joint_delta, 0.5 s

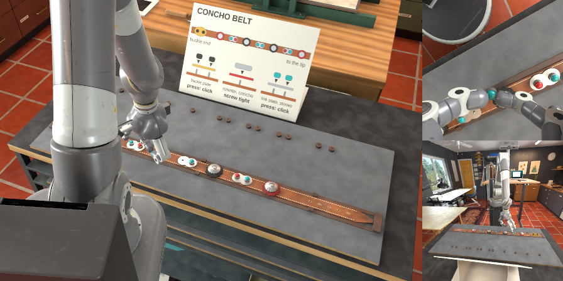R joints 0 24 -2 135 -3 24 -53, 432 -14 74, 0 1 -100, 75 66 1, 8, tips 0 -18 159, 30 103 173, 0 13 160, -30 100 174. Torso joints 829. Base. Camera -344 -231 958, 69 5 -73, 7 -100 1

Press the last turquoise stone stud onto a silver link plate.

R551563425434592512646492t500506497i500491504m500490495r500496501 B500500500
